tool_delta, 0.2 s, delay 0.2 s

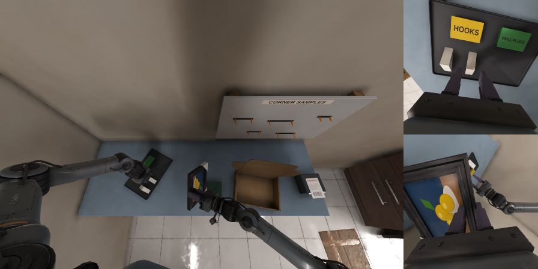R -46 788 67, -84 40 38, -55 -64 -54, 26. L -339 928 169, 0 100 0, 48 0 88, 40. Base. Head 15 63. Camera 1007, 0 89 45, 100 0 0

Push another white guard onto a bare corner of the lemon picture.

R500500500500500499474 L499500527500500500500 B500500500 E501500
